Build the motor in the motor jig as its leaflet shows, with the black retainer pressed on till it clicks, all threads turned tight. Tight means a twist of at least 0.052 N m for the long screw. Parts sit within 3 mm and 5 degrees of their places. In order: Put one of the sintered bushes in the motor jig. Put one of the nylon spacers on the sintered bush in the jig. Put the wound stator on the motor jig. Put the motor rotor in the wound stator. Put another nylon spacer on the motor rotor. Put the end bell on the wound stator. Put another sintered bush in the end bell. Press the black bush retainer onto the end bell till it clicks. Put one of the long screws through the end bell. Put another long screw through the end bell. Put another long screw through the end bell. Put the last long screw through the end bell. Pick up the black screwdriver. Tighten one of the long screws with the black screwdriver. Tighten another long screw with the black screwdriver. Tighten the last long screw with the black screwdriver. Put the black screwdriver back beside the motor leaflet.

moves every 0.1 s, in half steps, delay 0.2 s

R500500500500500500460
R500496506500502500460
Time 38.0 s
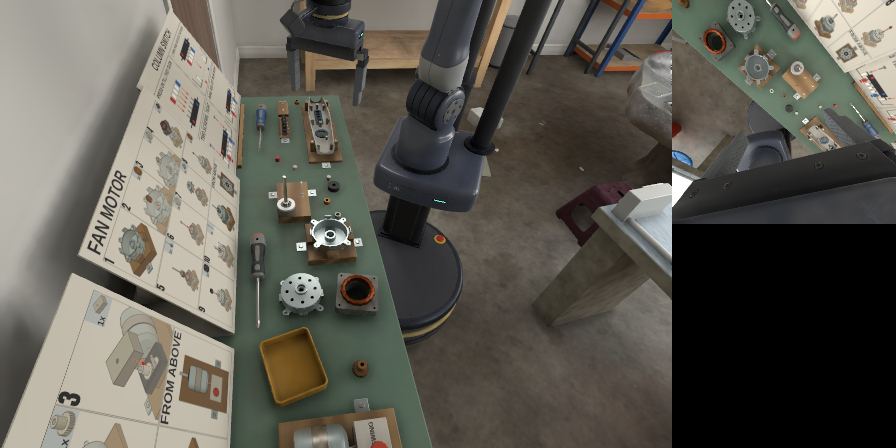C548 R499588408500600500406500535110e566526461

R498490515500504500460
R493500537500508500500
R487522562500514500500
R483540579500520500460
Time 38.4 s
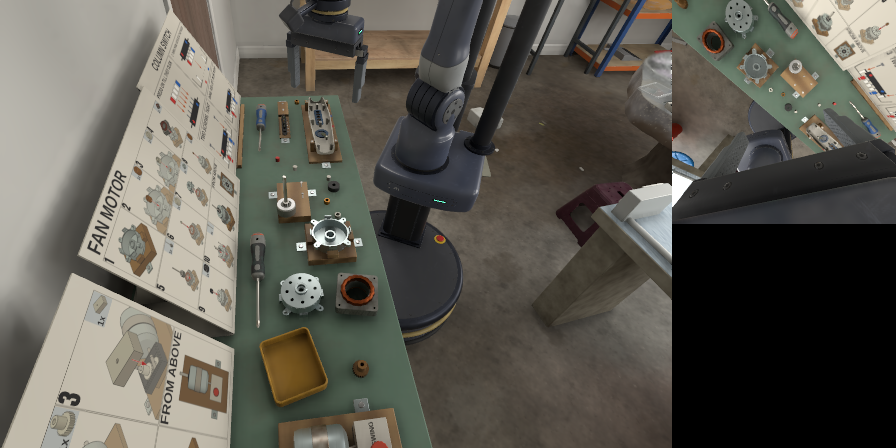C548 R499587412500600500408500538104e568526462

R480548587500524500460
R481548591500524500460
R481548591501522501460
R481548591501522501462
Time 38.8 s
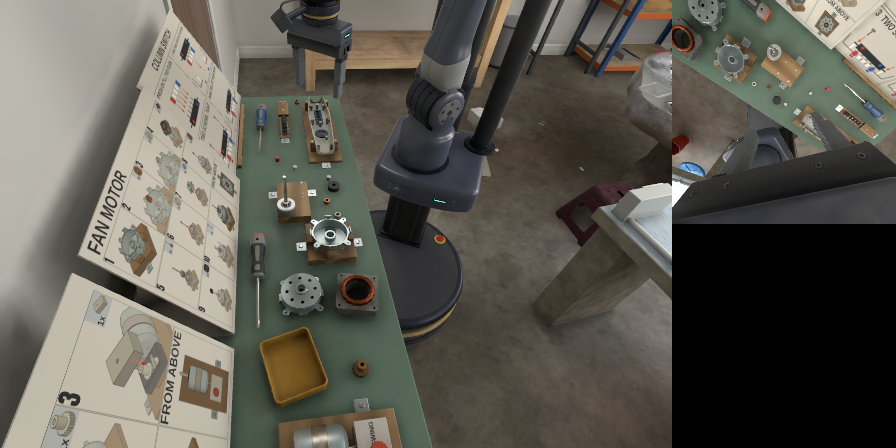C548 R495597431500600499415501553068e572526464

R480550590503524500500
R480550590503524500500
R480548590501522501500
R480550593501522501500
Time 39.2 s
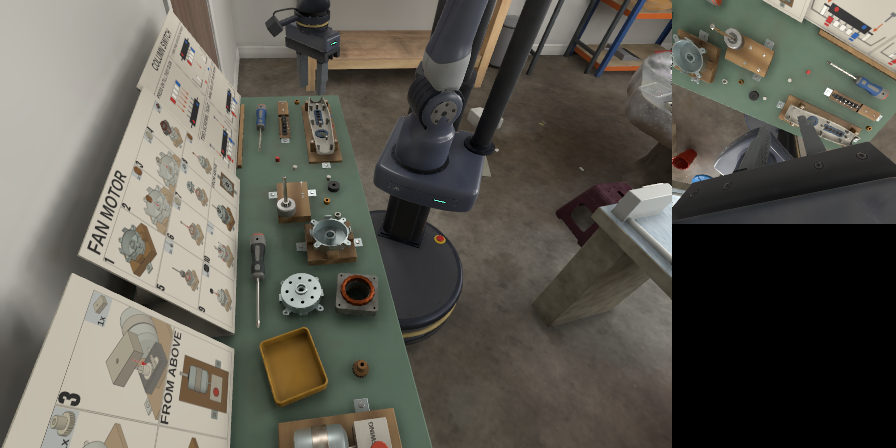C548 R491607448500600500424500566036e572526463

R480550593503524500500
R478548591501524499500
R480550593500524500500
R480550593501522501500
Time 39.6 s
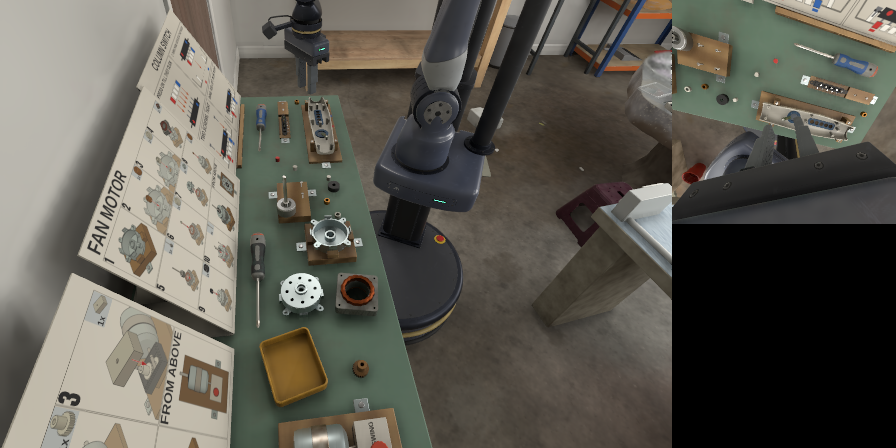C548 R486619471500600499439501579030e563526462

R480548590503522500500
R478548591503524500500
R478548591501524501500
R480550593501522501500
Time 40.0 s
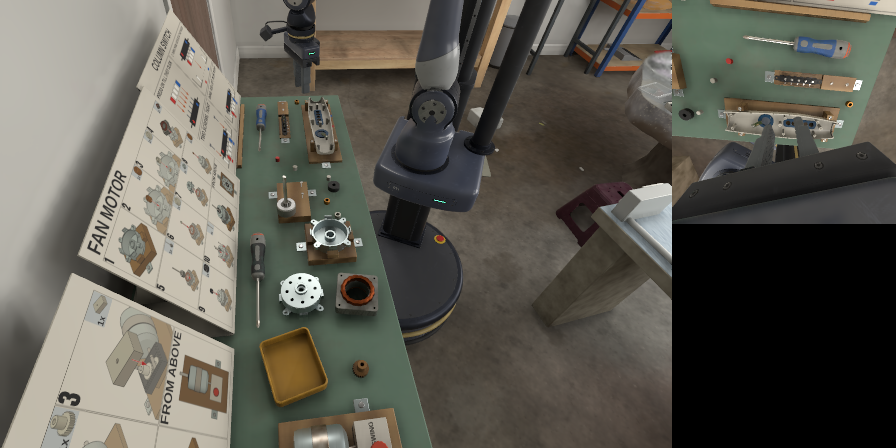C548 R482630491500600499454501589030e551528468

R480550593503522500500
R478548591503524500500
R478550591500524500500
R482550583501520501500
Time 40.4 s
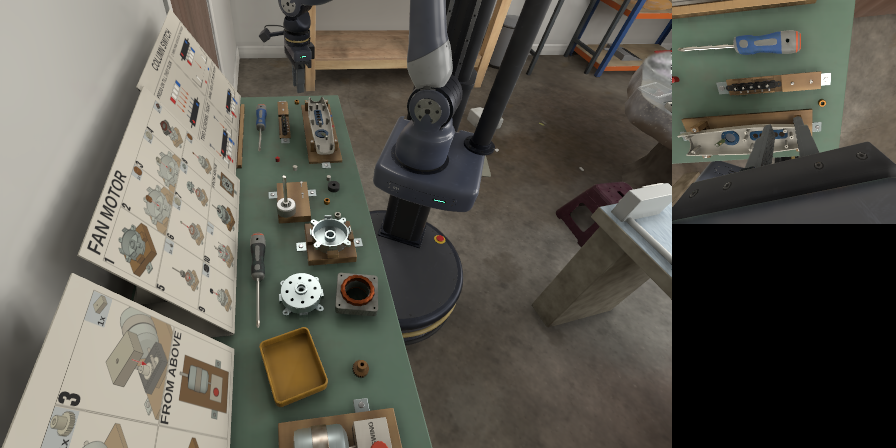C548 R478641512500600500471500596030e538533478

R483550570503518500500
R489544543503512500500
R495534518
R500520503
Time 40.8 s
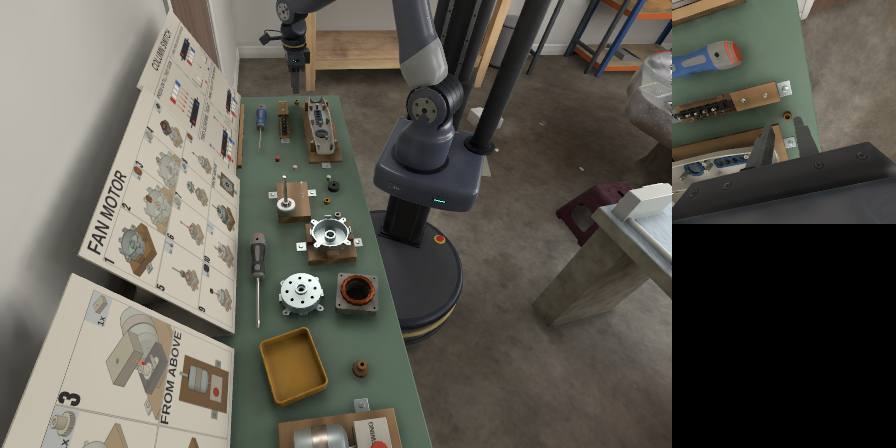C548 R474651526500600500483500599030e530538487

R500512497
R499504499
R499500499500500500500
hold
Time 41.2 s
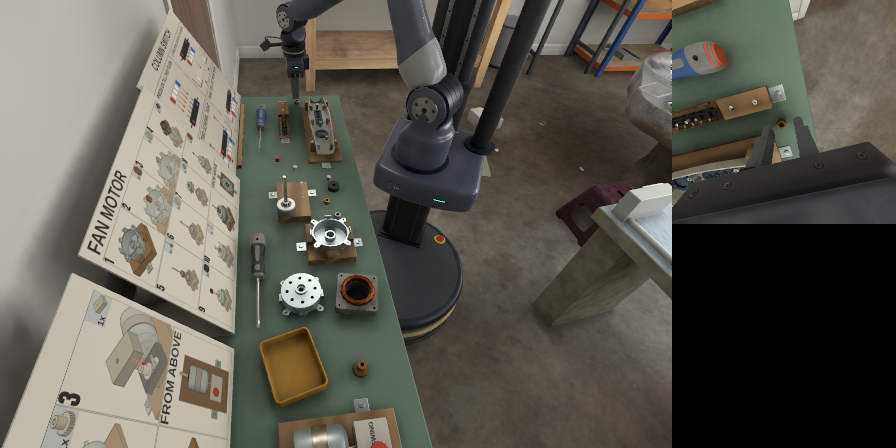C548 R474655527500600500483500599030e527541490

hold
hold
hold
R501498499
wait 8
R503502497
R504506496
R506508495
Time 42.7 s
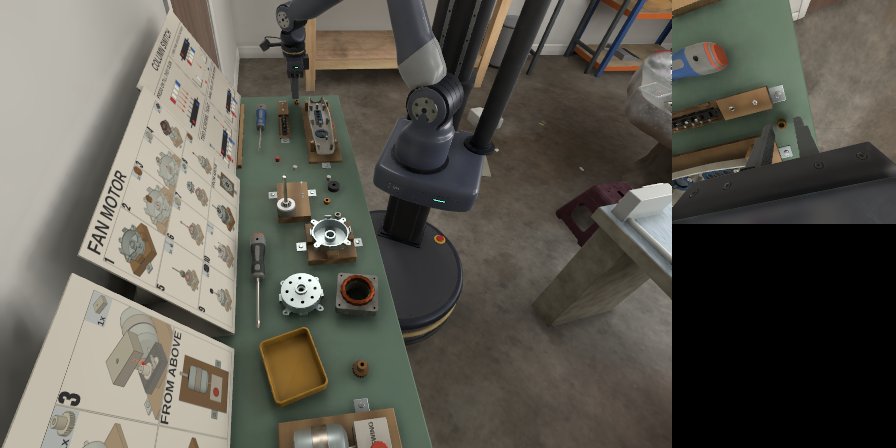C548 R474656527500600500483500599030e527541490

R506508495
R506508495
R503508497
R501510499
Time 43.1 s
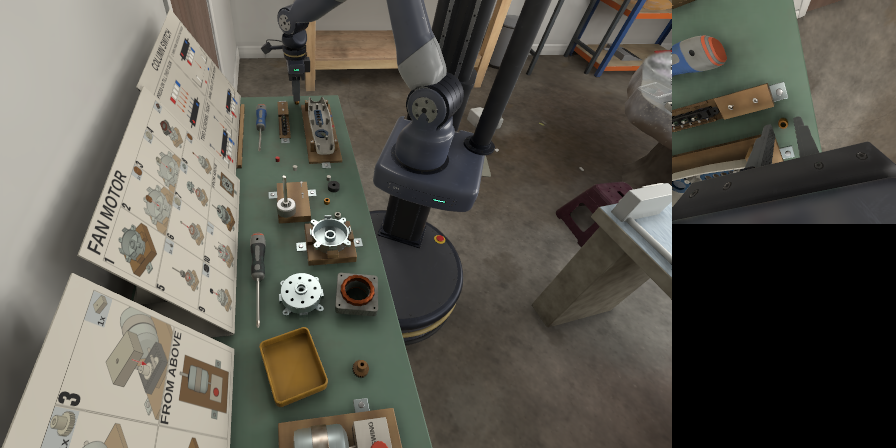C548 R475657526500600500483500599030e527541490

R503510497
R503510497
R500510497
R500506497
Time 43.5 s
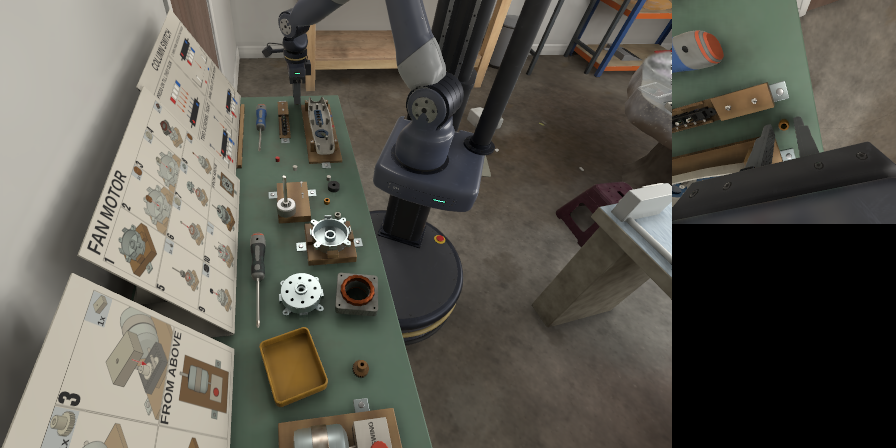C548 R476659526500600500483500599030e526541491

hold
hold
R501498499500500500470
hold
hold
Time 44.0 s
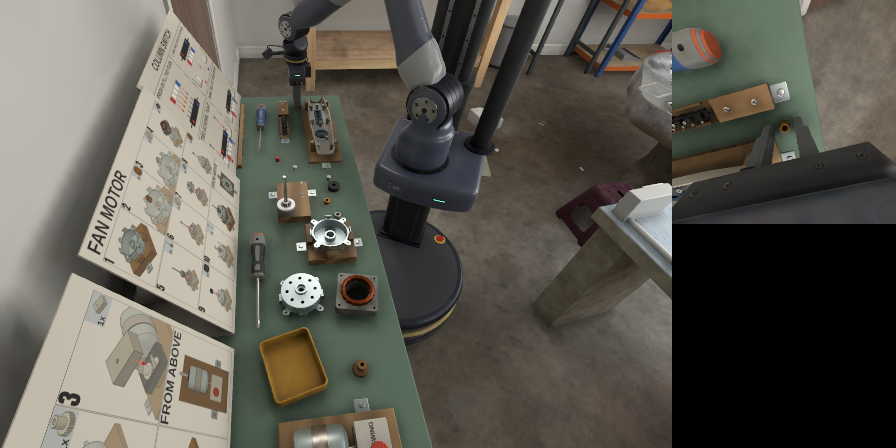C548 R476661526500600500483500599030e525542491

R500500500
hold
hold
hold
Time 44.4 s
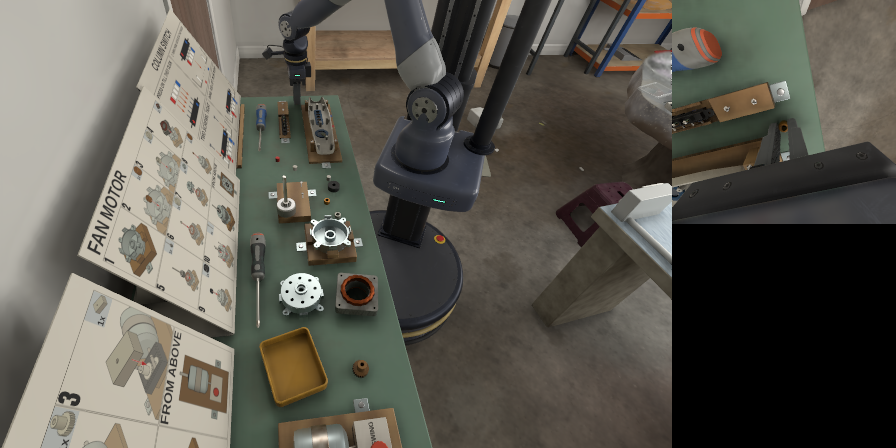C548 R476661526500600500483500599013e525542491

hold
R501484499
R502466496
R503442489
R505428476
R510432449
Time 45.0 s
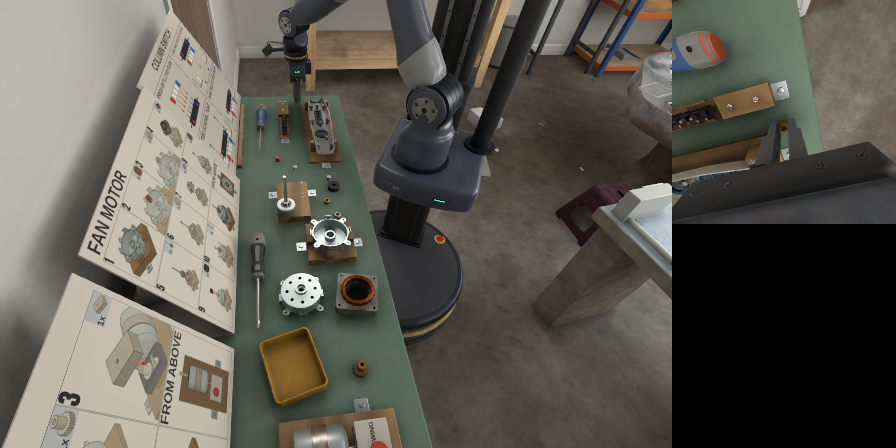C548 R476657526500600500483500599013e527541490

R515450423
R519470406
R521486396
R522494395
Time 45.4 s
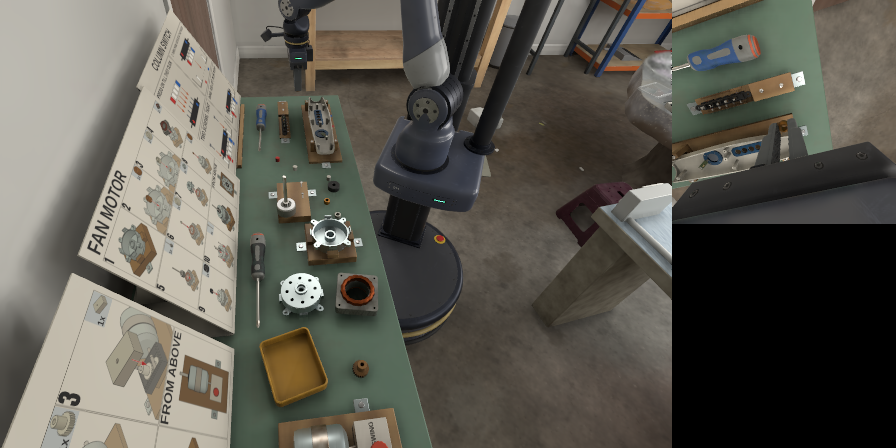C548 R478643515500600500483500599013e536534480

R521496393
R521496393
R521496396
R521496396
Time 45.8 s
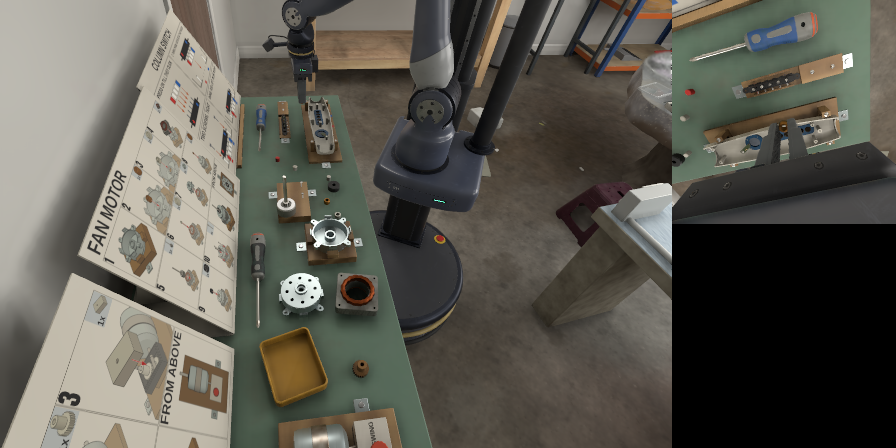C548 R483641489500600501483499599013e547529468

R521496396
R521496396
R521496396
R519496395
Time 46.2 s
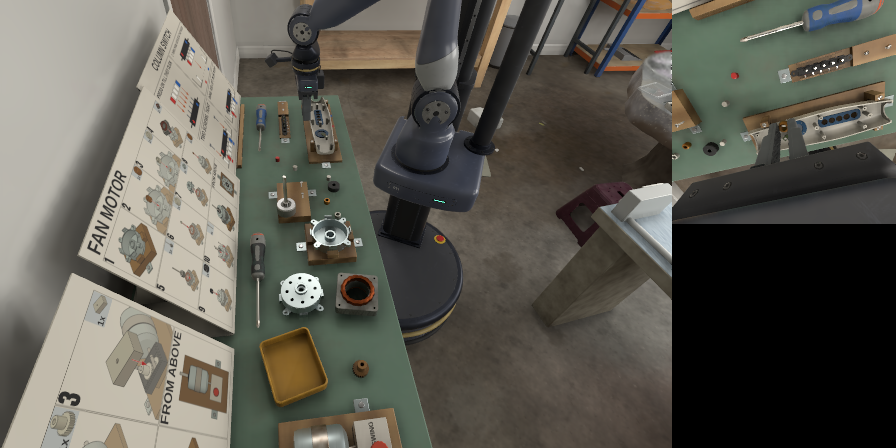C548 R487640466500600501483499599013e554527462

R519496395
R521496393
R519494395
R519494395
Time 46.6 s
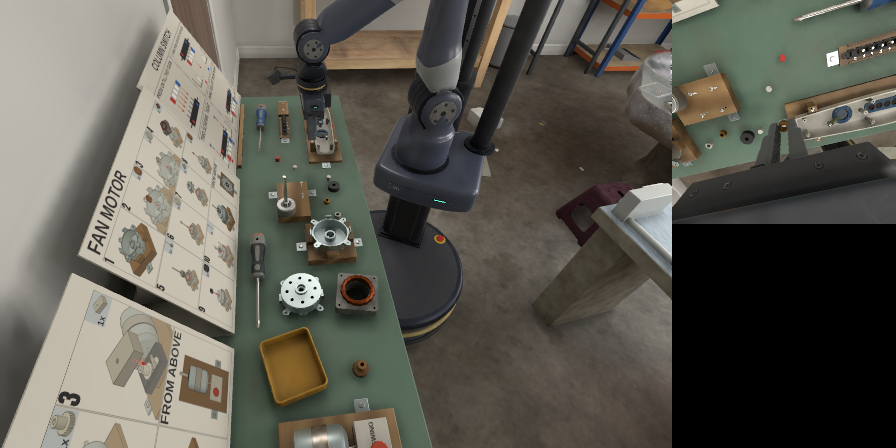C548 R492639443500600501483499599013e556527459

R518496393
R518496396
R518496393
R519496395
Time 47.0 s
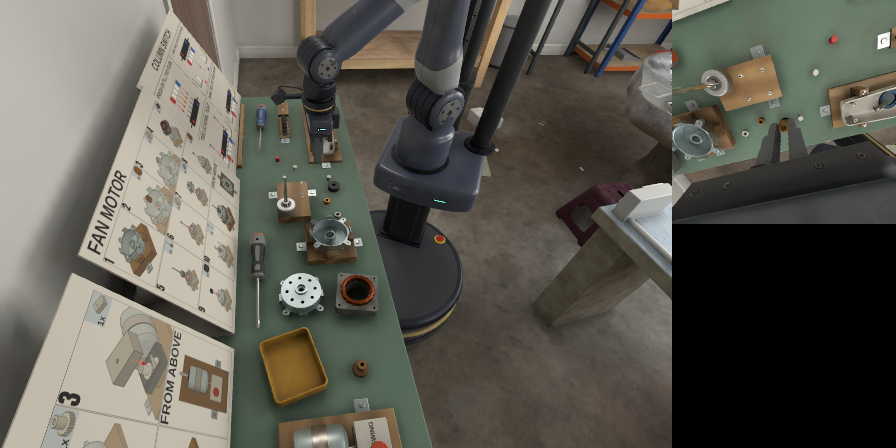C548 R496638423500600501484499599013e555527455

R519496392
R518496393
R518500396
R514518416
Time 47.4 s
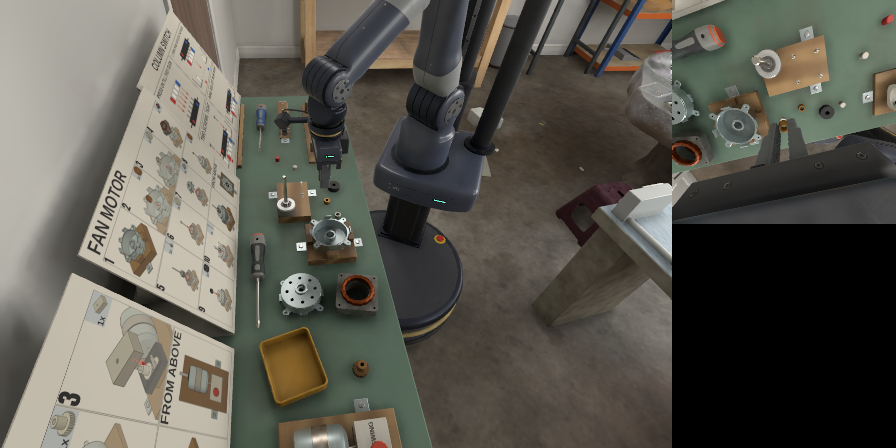C548 R501637400500600500484500599013e551529447

R511536438
R505540468
R502536487
R499524499
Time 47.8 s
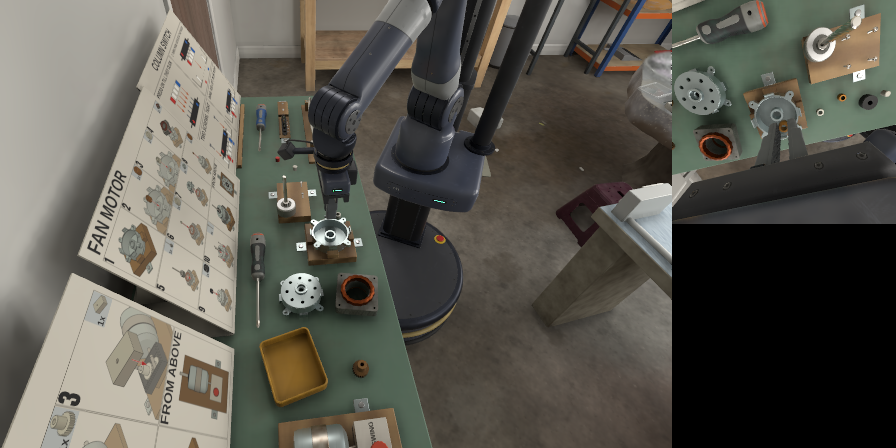C548 R504641381500600500484500599013e547533435

R499514501
R499508501
R500506503
R501504501
